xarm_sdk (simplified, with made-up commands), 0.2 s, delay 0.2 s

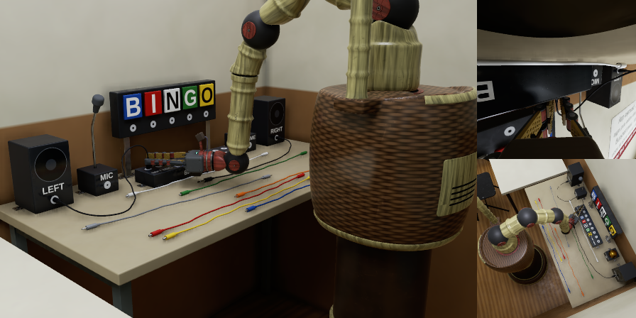R 713 262 854, 75 66 -3, -66 75 -2, 12. Base. Camera -696 1089 1308, 73 -62 -27, -65 -76 0
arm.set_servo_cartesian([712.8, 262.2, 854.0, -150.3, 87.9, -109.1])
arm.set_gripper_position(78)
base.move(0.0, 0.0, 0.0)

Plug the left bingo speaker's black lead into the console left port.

arm.set_servo_cartesian([709.0, 261.1, 841.3, -166.1, 86.4, -122.5])
arm.set_gripper_position(2)
